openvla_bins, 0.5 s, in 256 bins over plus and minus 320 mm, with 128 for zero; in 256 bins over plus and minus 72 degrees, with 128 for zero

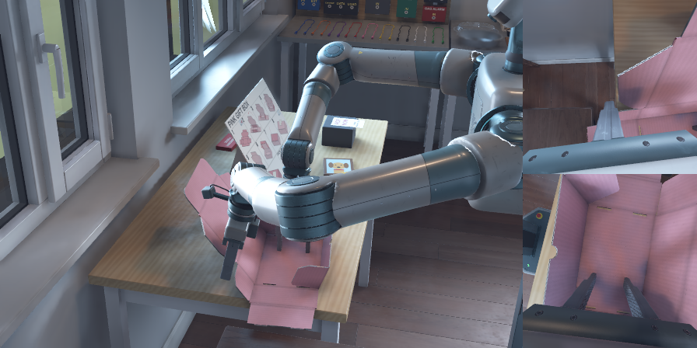R 87 195 1836, -2 95 32, -99 -6 11, 64. L -82 234 1612, -22 86 46, 13 -44 89, 0. Base. Camera 1000, 0 -90 -44

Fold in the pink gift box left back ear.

128 128 128 128 128 128 128 154 135 133 128 128 128 0 128 128 128
